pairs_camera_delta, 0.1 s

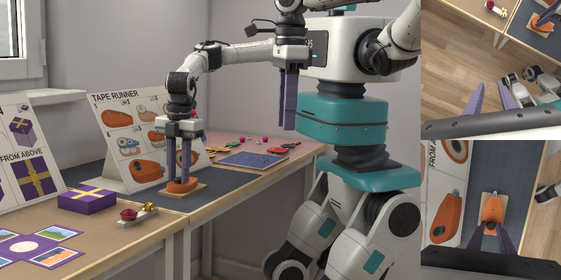R -88 103 1412, -2 98 19, 87 11 -48, 32. L 164 -37 1110, -2 98 20, -8 -20 98, 38. Base. Camera 423, 2 -98 -19

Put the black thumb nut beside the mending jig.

R: position x=+0 y=+0 z=+0 rotation rx=-0.6 ry=+26.6 rz=+5.3 | base forward=+0 left=+0 turn_left=+0.0
